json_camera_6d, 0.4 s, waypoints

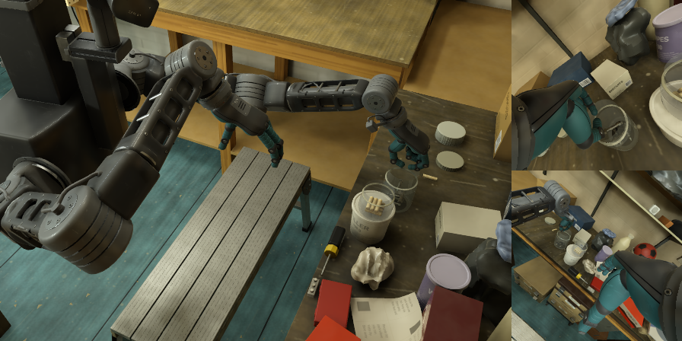R -12 -43 999, 0 71 70, 97 18 -18, 96, tips 15 -12 123, 21 106 124, 4 106 125, -13 107 122. L 386 -6 1238, 0 71 71, -93 -26 25, 1, tips 18 -35 107, 19 -58 107, 6 -44 66, -10 -41 59. Base. Camera 1832, 0 -71 -70
{"right": {"position": [-0.012, -0.043, 0.999], "rotation": [0.254, -0.677, 0.690, 0.967, 0.178, -0.182], "gripper": 0.096, "thumb": [0.015, -0.012, 0.123], "index": [0.021, 0.106, 0.124], "middle": [0.004, 0.106, 0.125], "ring": [-0.013, 0.107, 0.122]}, "left": {"position": [0.386, -0.006, 1.238], "rotation": [-0.361, 0.657, -0.662, -0.933, -0.257, 0.254], "gripper": 0.001, "thumb": [0.018, -0.035, 0.107], "index": [0.019, -0.058, 0.107], "middle": [0.006, -0.044, 0.066], "ring": [-0.010, -0.041, 0.059]}, "base": [0.000, 0.000, 0.000]}

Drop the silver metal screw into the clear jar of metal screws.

{"right": {"position": [-0.012, -0.043, 0.999], "rotation": [0.254, -0.677, 0.690, 0.967, 0.178, -0.182], "gripper": 0.096, "thumb": [0.015, -0.012, 0.123], "index": [0.021, 0.106, 0.124], "middle": [0.004, 0.106, 0.125], "ring": [-0.013, 0.107, 0.122]}, "left": {"position": [0.386, -0.006, 1.238], "rotation": [-0.364, 0.654, -0.663, -0.931, -0.257, 0.257], "gripper": 0.011, "thumb": [0.018, -0.028, 0.107], "index": [0.018, -0.065, 0.108], "middle": [0.006, -0.044, 0.073], "ring": [-0.010, -0.040, 0.065]}, "base": [0.000, 0.000, 0.000]}
